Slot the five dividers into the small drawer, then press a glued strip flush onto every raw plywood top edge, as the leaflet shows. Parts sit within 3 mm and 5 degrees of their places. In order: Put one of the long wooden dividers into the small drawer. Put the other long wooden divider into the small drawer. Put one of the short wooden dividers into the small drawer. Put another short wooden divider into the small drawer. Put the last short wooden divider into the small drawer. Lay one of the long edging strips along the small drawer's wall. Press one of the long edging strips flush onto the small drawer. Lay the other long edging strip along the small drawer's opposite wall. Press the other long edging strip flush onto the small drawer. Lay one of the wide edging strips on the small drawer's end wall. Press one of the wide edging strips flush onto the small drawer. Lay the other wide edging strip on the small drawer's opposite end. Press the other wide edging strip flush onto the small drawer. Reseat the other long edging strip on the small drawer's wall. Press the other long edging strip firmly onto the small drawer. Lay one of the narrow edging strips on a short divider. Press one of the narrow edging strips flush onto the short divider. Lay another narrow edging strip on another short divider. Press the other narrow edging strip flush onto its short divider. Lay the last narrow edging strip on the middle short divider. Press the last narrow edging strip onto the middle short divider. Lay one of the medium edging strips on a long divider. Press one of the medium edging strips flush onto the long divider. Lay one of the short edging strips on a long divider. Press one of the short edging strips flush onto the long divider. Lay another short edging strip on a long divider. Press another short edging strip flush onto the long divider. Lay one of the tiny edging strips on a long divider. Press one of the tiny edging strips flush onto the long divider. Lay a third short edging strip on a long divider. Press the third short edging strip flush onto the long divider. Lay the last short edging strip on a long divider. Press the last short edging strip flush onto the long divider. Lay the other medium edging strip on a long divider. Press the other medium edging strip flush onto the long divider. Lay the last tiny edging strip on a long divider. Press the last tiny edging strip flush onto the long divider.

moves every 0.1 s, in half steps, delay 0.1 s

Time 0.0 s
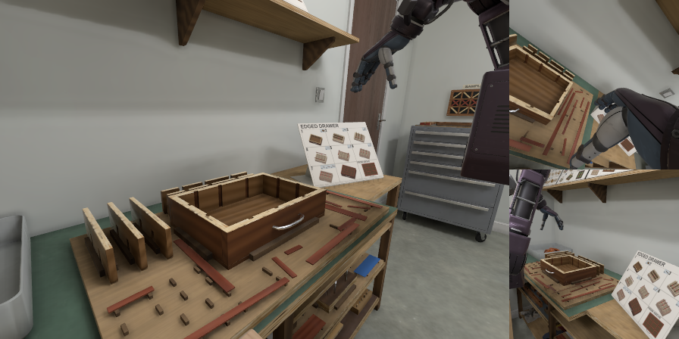C514 R572486399500600500448500586081t513490603i518589604m503590605r489590602l476588586e644428411

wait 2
Ri501500500r500491501l500498501
Rm501500500r500464495l502480506
Ri502500500m502500500r502446473l505455497
Rr502456456l506448473
Rl503467461
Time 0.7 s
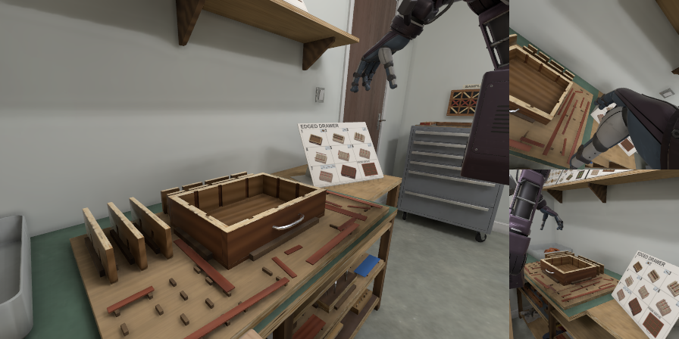C514 R572486399500600500448500586081t513490603i519589604m505590605r490543588l479554589e644428411

Rl502489470
Rl500500486
Rr500501496l501500495
Rl500501497 B501502504
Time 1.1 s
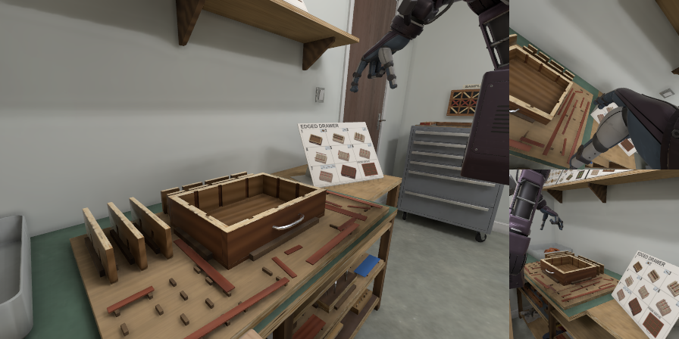C514 R572486399500600500448500586081t513489603i520589604m505590605r491533559l482532553e644428411

Rr500501497l500500499 B503506514
Rl500500499 B506513529
B508519543
B510525556
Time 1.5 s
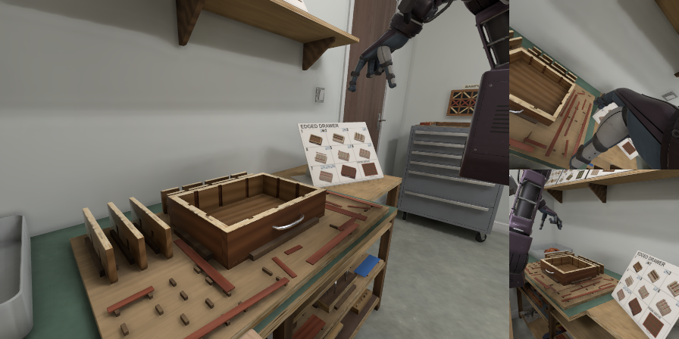C514 R567485395500600500444500583081t513489603i520589604m505590605r491534556l482533550e635428410

B512529566
B513532573
B514534576
B514535578
